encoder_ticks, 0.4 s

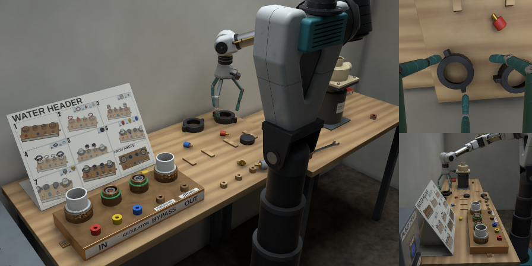R joints 72 49 -94 84 80 -71 -18, 607 -355 66, -1 0 -100, 57 82 0, 104, tips 0 -59 199, 51 29 200, -50 29 200. Torso joints 500. Base. Camera -527 756 787, 67 -58 -47, -65 -76 1
2866,2610,975,3006,2954,1237,1841,104,0,-59,199,51,29,200,-50,29,200,500,0,0,2048

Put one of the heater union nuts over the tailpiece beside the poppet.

2852,2598,987,2937,2961,1252,1889,104,0,-59,199,51,29,200,-50,29,200,500,0,0,2048
